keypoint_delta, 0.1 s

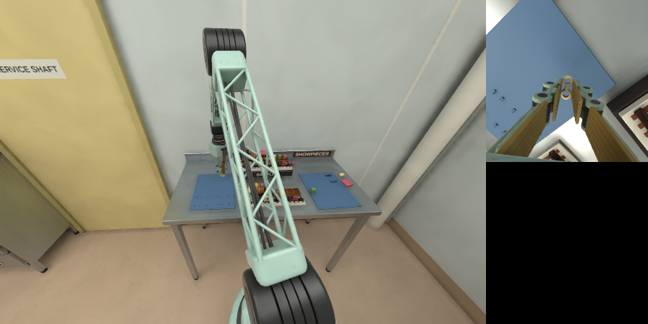R -146 704 897, -1 100 1, 70 -1 72, 19. Base. Camera 1691, 0 57 82, 100 0 0

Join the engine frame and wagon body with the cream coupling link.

R544478480508500498496500494 B500500500
